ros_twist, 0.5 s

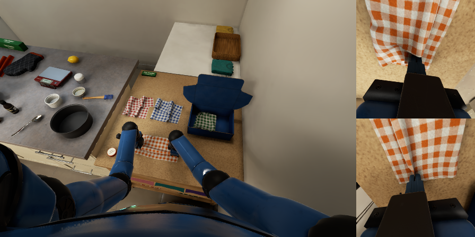R 457 62 21, 0 0 -100, 100 -9 0, 2. L 478 305 23, 0 0 -100, -100 10 0, 2. Base. Head 7 56. Camera 99 8 949, 55 7 -83, 12 -99 0

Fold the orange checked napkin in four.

right_twist: {linear: {x: 0.000, y: 0.000, z: -0.003}, angular: {x: 0.00, y: 0.00, z: 0.00}}
right_gripper: {position: 0.004}
left_twist: {linear: {x: -0.002, y: 0.000, z: -0.005}, angular: {x: 0.00, y: 0.00, z: 0.00}}
left_gripper: {position: 0.002}
cmd_vel: {linear: {x: 0.000, y: 0.000}, angular: {z: 0.000}}
head: {pan: 0.00, tilt: 0.00}
